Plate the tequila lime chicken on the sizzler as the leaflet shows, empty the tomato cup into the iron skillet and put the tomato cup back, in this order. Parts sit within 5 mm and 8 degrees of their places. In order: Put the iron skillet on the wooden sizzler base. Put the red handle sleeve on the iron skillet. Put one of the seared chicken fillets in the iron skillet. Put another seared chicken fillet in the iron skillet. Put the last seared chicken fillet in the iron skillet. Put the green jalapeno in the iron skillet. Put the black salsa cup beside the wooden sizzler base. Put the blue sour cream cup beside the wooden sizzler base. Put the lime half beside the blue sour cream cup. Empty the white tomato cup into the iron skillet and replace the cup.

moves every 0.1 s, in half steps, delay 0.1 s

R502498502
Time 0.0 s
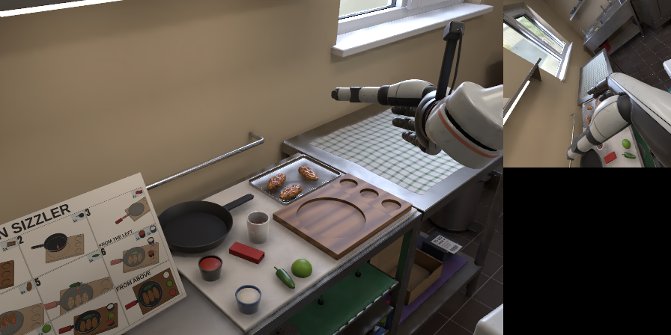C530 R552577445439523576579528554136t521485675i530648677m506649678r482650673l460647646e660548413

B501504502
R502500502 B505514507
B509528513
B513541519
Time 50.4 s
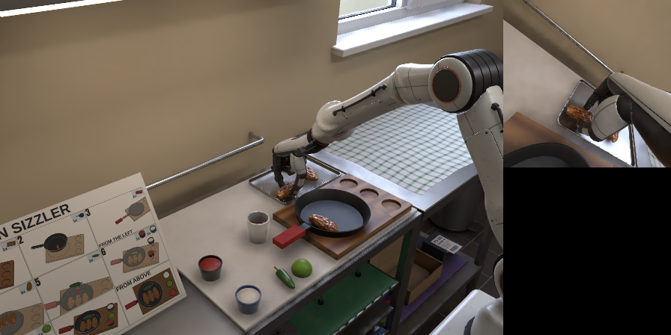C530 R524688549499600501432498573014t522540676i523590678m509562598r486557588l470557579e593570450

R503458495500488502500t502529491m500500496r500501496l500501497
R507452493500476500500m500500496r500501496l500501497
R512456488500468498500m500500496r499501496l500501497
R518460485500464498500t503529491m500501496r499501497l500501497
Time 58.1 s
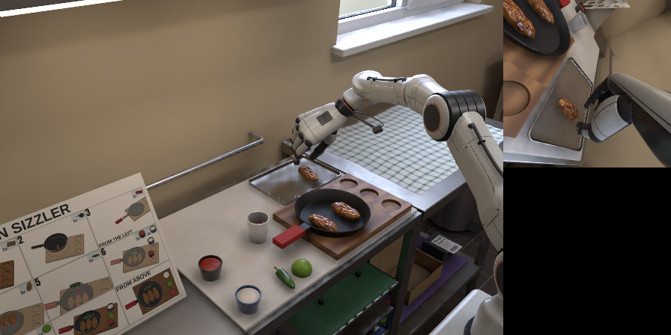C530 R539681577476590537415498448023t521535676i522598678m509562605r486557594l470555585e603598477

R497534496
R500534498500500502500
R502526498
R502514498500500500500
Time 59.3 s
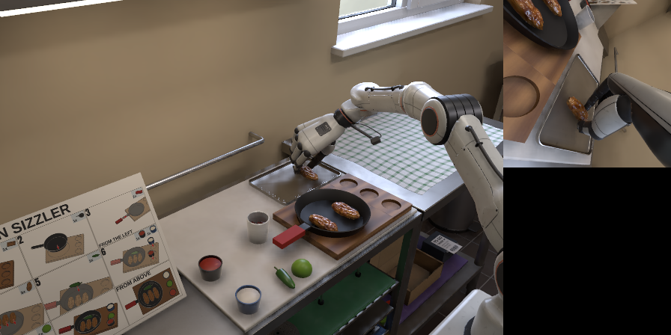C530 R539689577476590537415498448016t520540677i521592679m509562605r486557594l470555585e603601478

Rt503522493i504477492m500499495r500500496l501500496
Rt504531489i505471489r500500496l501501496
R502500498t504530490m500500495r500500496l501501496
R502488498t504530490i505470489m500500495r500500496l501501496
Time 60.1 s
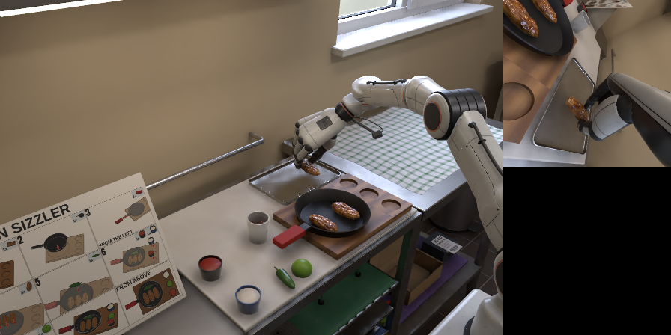C530 R539679574475590537415498447013t521542676i522590678m509562594r486558584l470558576e604594474

R510454419498490500500m500501496r500501496l500501497
R512472407498490500500t503518495i503481494r499501497
R511484401498490498500t503522494i503478493m500502498r499502498l500501498
R511492399498490498500t503525492i504476492l500501499
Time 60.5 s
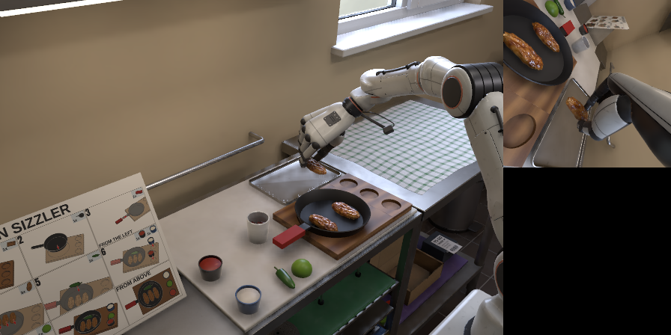C530 R541672555473589535419499442014t521541676i522590678m510563590r486559580l469559572e606576462

R513496398498488498500t503528491i504473490r500502499
R513500398496488501500t503531490i505470489
R513504398496490501500t503530490
R512510405498492498500
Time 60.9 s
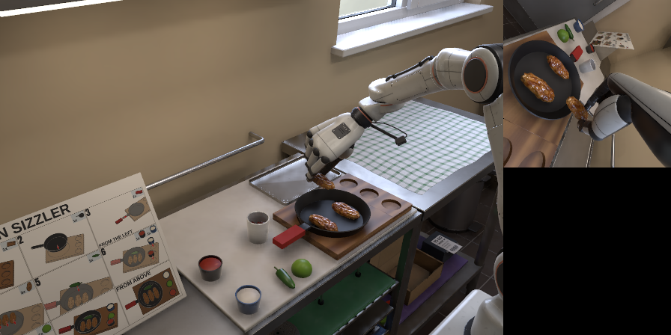C530 R544672533470589533423498436013t521542676i522589678m510564589r486561579l469560572e608564448

R512514417498492498500
R509522437496492499500
R506524462
R503516483
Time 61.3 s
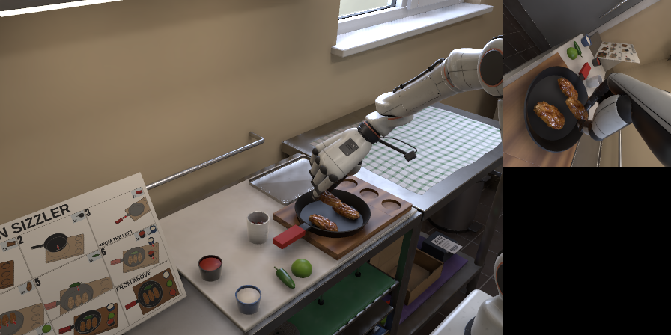C530 R546677519469590532426499433013t521542676i522589678m510564589r486561579l469560572e609560442

hold
hold
R497506496498498498500t502523493i503476492m500501498r499501499l500500499
R497516494497498496500t502516496i502484495m500501497r499502498l500501499
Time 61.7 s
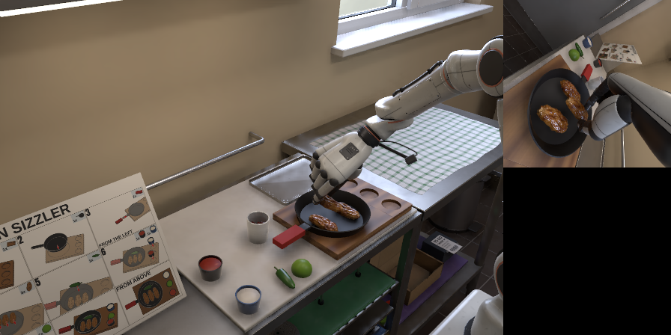C530 R546678519470590530427498432014t521542676i522589678m510564589r486561579l469560572e609561443

R497526496497498496500t502513496i502487496m500500499r500501499
R498530498497498496500l501500500
R500524498498498498500t501514496r500500501l501499501
R502510500
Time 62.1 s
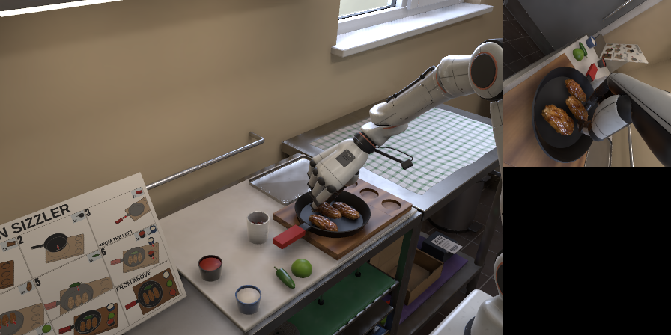C530 R545684518471592528428498431015t521541676i522590678m510564587r486562578l468560571e607563447

R502502500t501514497m500500501
hold
Rr500499500
hold
R502498498t500511497i501490497
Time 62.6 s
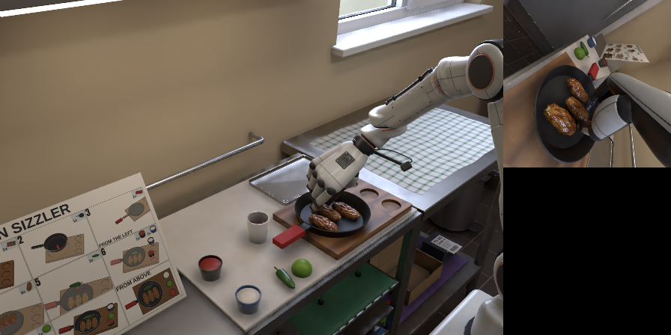C530 R545685518471592528428498431015t521541676i522590678m510564588r486561579l468560572e607563447

Rt500504499i500496499r500501500
R504500497502502500500t500499500i500501500
Rt500499500
Rt500498500i500501500
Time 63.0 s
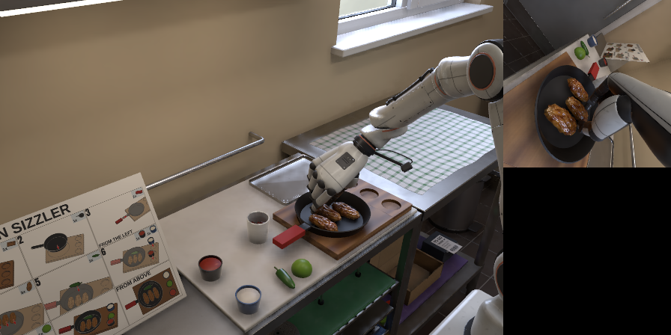C530 R545685518472591529427499432018t520539676i522592678m510564588r486562579l469560572e607563446

Ri500501500
Rt501498500
R498498500t501499500
R487498517
R477500530t500501500i500501500m500499502r500499501l500499501
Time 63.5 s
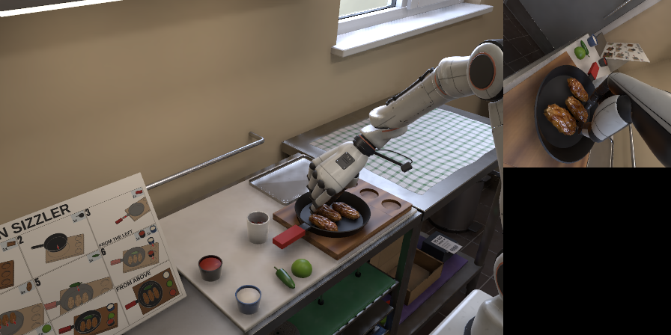C530 R544685520472591529427499431020t521537676i522593678m510564588r486562579l469560572e607564447

R478500526m500498507r500497504l501498505
R486500515500500500500i500501500m500499505r500498504l501498504
Ri500501500
Rm499500503r500499503l500500502
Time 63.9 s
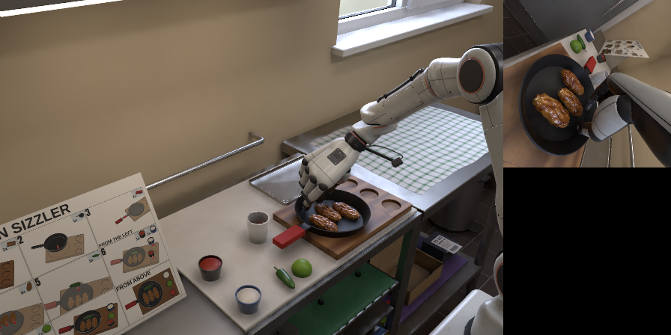C530 R541685524472592528427499431019t521538676i522595678m510563594r486559583l469557576e605566451

Rt500499500l500500502
Rm500500503r500499503l501500502
Rt500502501i499497500m500500510r500499508l501498507
R502498498t500504500i500495500
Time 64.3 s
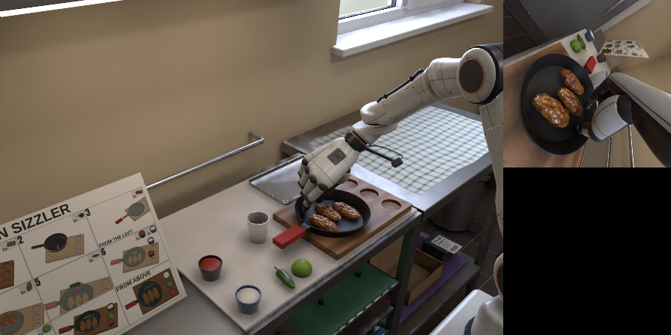C530 R541685524472592528427499431019t521538677i521595678m509562600r486558589l469556580e605566450

Rt500505500i500494500
R500498498t500506500i500494500
Ri500494500
Rt501504500i501494500
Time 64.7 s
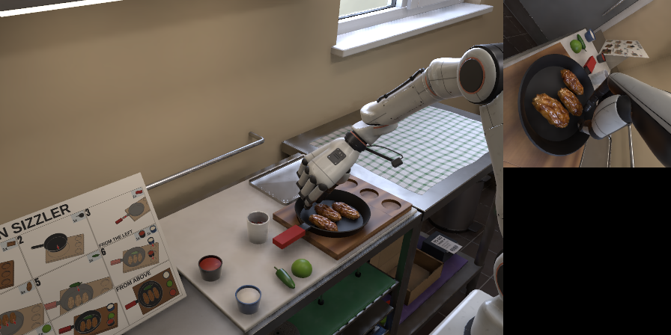C530 R541685524472592528427499431008t521545677i522587678m509562606r486557593l469555584e605566450

R502498498t500505500i501494500
R504498497t500505500i501494500
R505498495t500505500
R507498493t500505500
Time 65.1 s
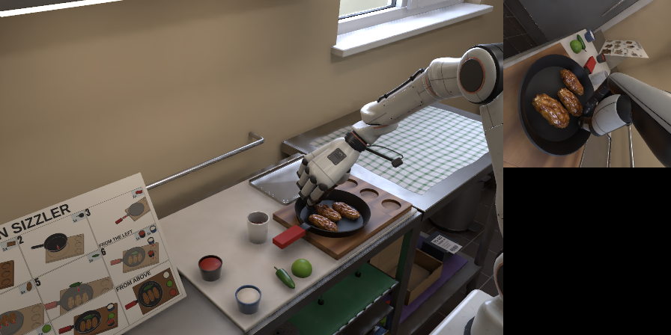C530 R541685523472592528427499431000t521550677i523580679m509562606r486557593l469555584e605566450

R510498488t501510497i502489496m500500498r500500499l501500499
R514498485t502518494i503481493m500499495r500500496l501501496
R515498483t501510497i501490497l502501496
R514498485498498500500t500499500i500501500m500500495r500500496l501501496
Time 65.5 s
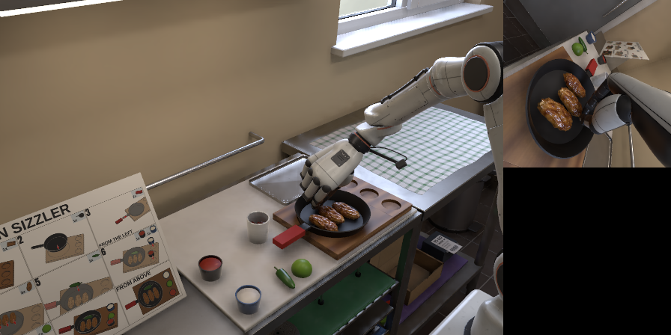C530 R543685521472591529427499431000t522557675i524573677m509561601r486557590l470556581e606564448

R512500488i500502500m500500495r500500496l500501497
R508498490500500500500i500501500m500500496r499500496l500500497
R507498493m500501497r499501497l500501498
R503498495t500502500i500499500
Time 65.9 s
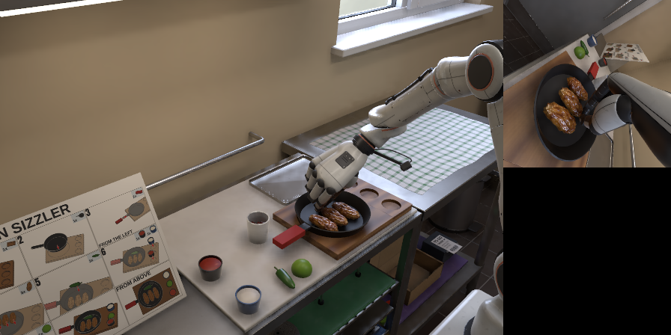C530 R545685519471592528428498431000t522555676i524575677m509562596r486558585l470557577e607563447

Rt500498501i499503501m500500509r500500508l500498507
Rt500502500i500499500m500499507r500499506l500498506
Rt500499501i500503501m500500503r500500503l500500502
R502494498t500496501i499506501m500500503r500500503l501500502
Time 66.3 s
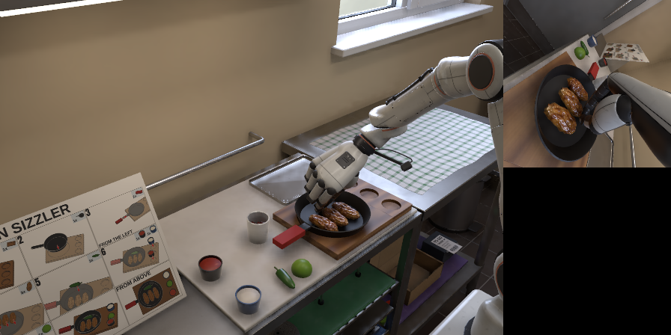C530 R545685519471592528428498431000t521556676i523576678m509562602r486557591l469556582e607564447

R499476494498502498500t500490500i498511500r500500503l501500502
R494454487497504496500t500487500i498513500
R482436469493504493500l500500501
R468434447488506490500
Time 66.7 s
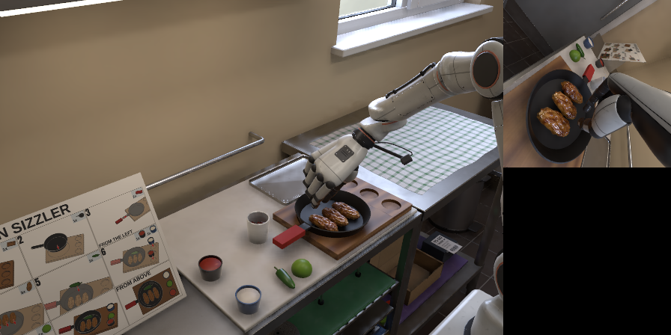C530 R544677515475593526426498433012t521542677i522590678m509562606r486557594l470556584e607560442

R455450429486508488500
R447470416483508487500
R444484412481508487500
R446492410482508489500
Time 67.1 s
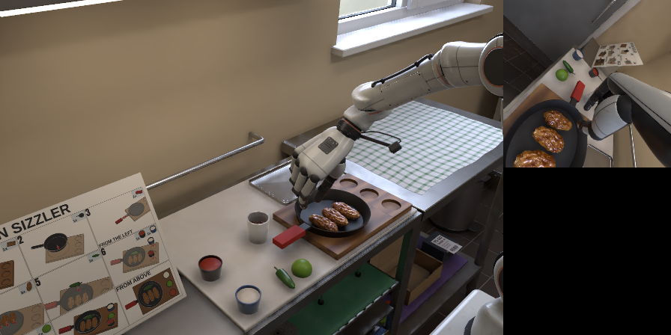C530 R533669498486598516422499438014t521541677i521591678m509562606r486557594l470556585e605556431

R447498408480508491500
R445500408480508491500
R446504410482508491500
R448512414482508491500
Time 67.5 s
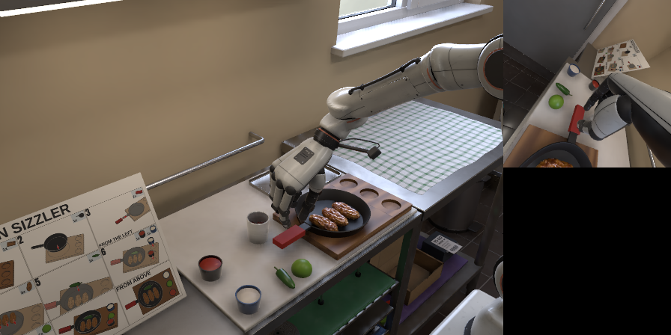C530 R521670477496600503418498443014t521541677i521591678m509562606r486557594l470556585e601554426

R456530424482508491500
R465546439482508491500
R479548461487506494500
R490540479491504497500
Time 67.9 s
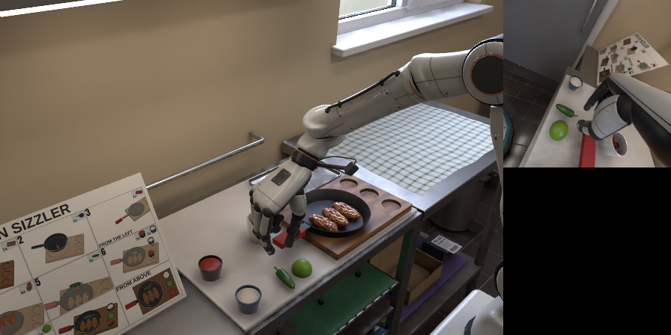C530 R513678463504600492415499448014t521541677i521591678m509562606r486557594l470556585e595557427

R499522492
hold
hold
hold
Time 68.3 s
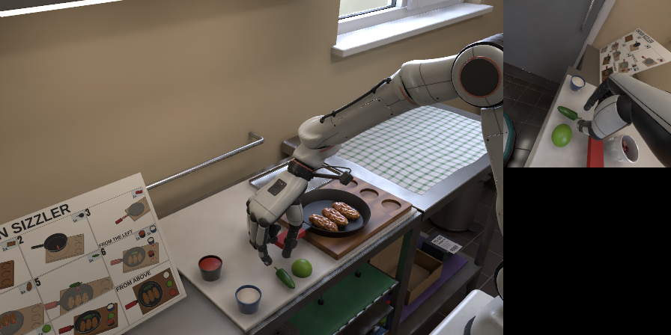C530 R513681462504599490414498449014t521541677i521591678m509562606r486557594l470556585e593558429

hold
hold
R502500500
R502500502i500501500m499500500
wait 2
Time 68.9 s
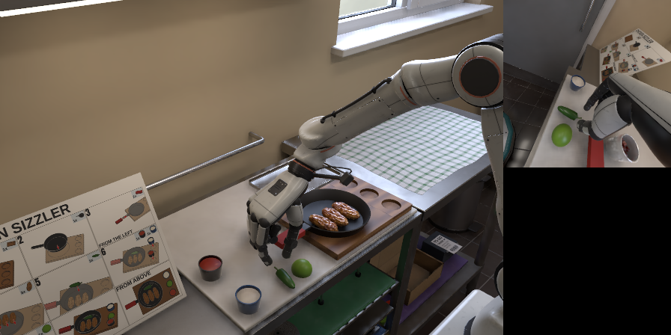C530 R513681462504599490414498449014t521541677i522591678m509562606r486557594l470556585e593558429

Ri500501500
hold
R502504498i500501500
R501516496m499500499
R501526496
R502530498i501500500
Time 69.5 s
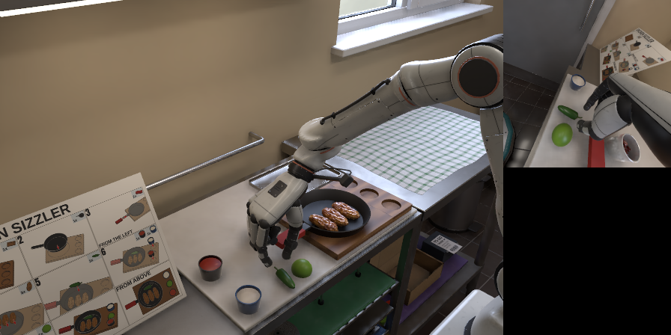C530 R513684462504599490414498449015t521541677i522592678m508562606r486557594l470556585e592559430

R503524495
R506512491m499499500
R508502488i500501500
R510500486m499500500
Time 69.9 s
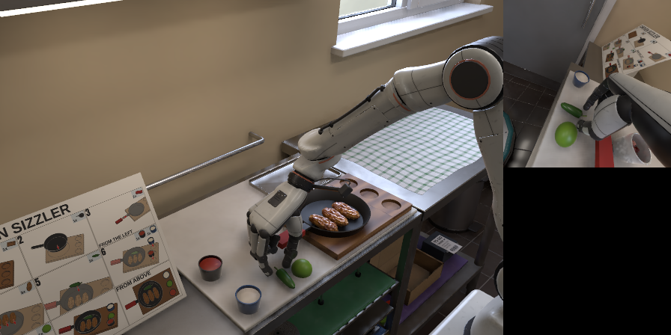C530 R513689461504599490414498449014t521541677i524591678m507562606r486557594l470556585e591559431

R512500486i501501500m499500500
R510500488m499500500
R506500491i501501500m499500500
R505502495i501501500m499500500
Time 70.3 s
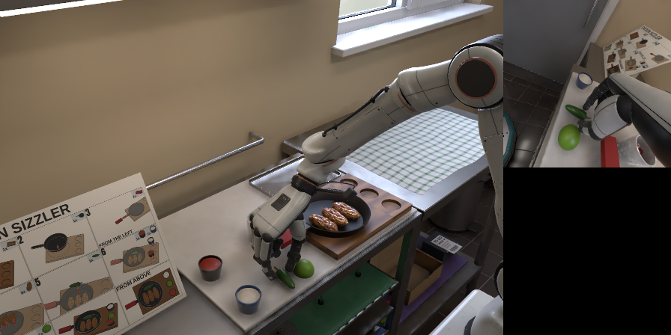C530 R515689458504599490414498449014t521541677i525591678m506562606r486557594l470556585e592558429

hold
R502500500m499500500
hold
hold
Ri500501500m499500499
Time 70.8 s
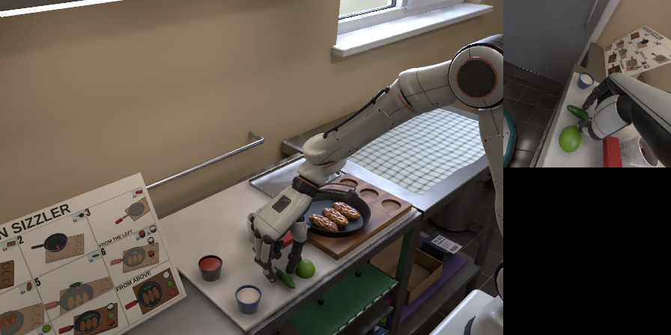C530 R515689458504599490414498449015t521541677i526592678m505562606r486557594l470556585e592558429

Rt500506500i500498500
R502500500t500511500i500493500
Rt500505500i501492500
Ri499497500m500500501
Rt501511496i499493496m501500499r500500498l501500498
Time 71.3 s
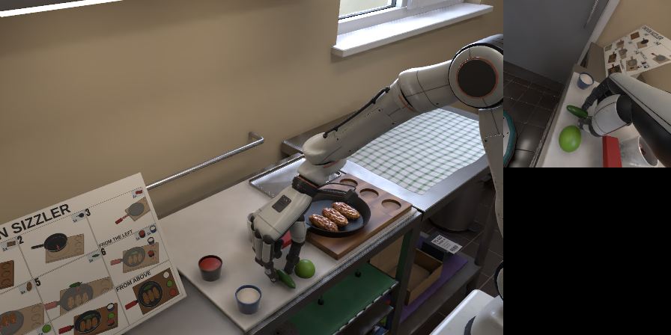C530 R515689458504599490414498449008t521546677i527588679m505562605r486557594l470556585e592558429

Rt502524492i500482493m502499495r500500496l501500496
Rt503531488i502474489r500500496
Rm502500495r500500496l501501496
R502492500t505524492i500476491m501500496r500500496l501501496
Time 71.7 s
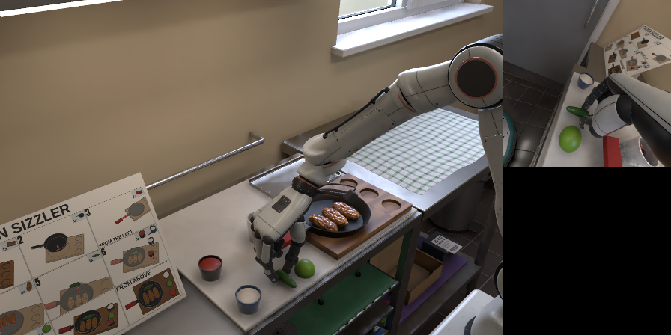C530 R515690458504599490414498449002t518551675i529588678m507561600r486557589l470556580e592558429

R502478500t506515496i497482494m501500496r500501496
R505458505500506500500t506512497i496486495m501500496r500501496l500501497
R508444513500518500500t506513496m501500496r500501496l500501497
R513440526500526500500t504516495i500485495m501500496r500501496l500501497
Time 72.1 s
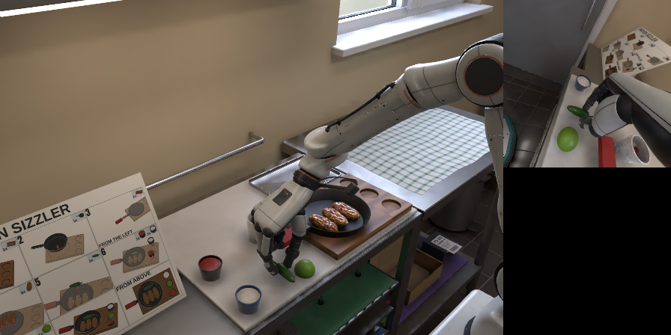C530 R516682459503599490411498455004t521549676i523588677m508562594r486558584l470558576e596556425

R519444537500532500500t503519494i501482494m501501496r499501496l500501497
R523456551500534500500t503522492i503479492r499501497
R527470560500534500500t503525491i504476491m500502498r499502498l500501498
R530484564500536498500t503528489i504473490l500501499
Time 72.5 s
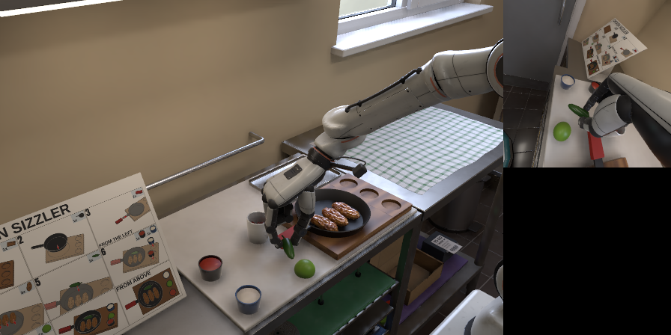C530 R520672470500599489402498479005t522549676i523587677m509563590r486559580l469559572e604552421

R530490566500536498500r500502499
R532492565502534500500
R532494565502534500500t503527490i505473490
R534496567502536498500
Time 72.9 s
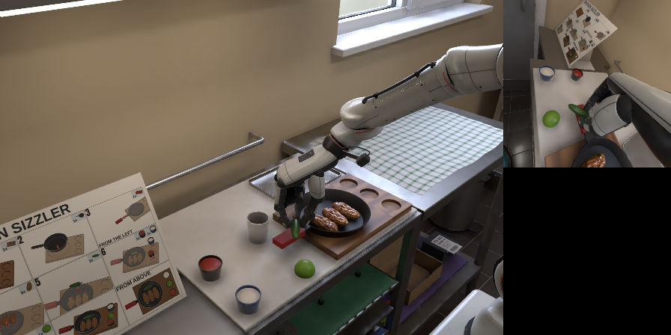C530 R527671485497599489400498506004t521550676i522588677m509564589r486561579l469560572e607552421

R532498567502534498500
R532498567502534500500
R534500565504536499500
R534500565504536499500t502527490
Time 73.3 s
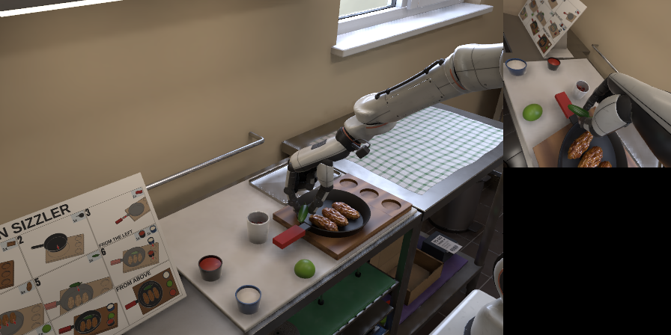C530 R534671500495599489405498532004t521550676i523588677m509564589r486561579l469560572e609552423

R534502565502534500500
R534504567502534500500
R534506567504536499500
R533508563504534499500
